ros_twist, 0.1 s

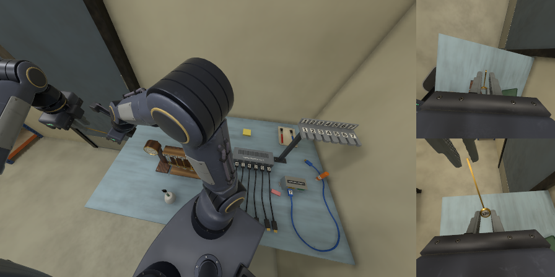R 530 -117 284, 59 19 -79, 43 -89 10, 23. L 587 -56 363, 25 -9 -96, 56 -80 22, 16. Base. Head -53 53. Camera 18 -59 740, 37 -48 -80, -79 -61 0

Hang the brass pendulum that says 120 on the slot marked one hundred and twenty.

right_twist: {linear: {x: 0.000, y: 0.000, z: 0.000}, angular: {x: 0.00, y: 0.00, z: 0.00}}
right_gripper: {position: 0.000}
left_twist: {linear: {x: -0.012, y: -0.027, z: -0.073}, angular: {x: 0.00, y: 0.00, z: 0.00}}
left_gripper: {position: 0.016}
cmd_vel: {linear: {x: 0.000, y: 0.000}, angular: {z: 0.00}}
head: {pan: 0.00, tilt: 0.00}
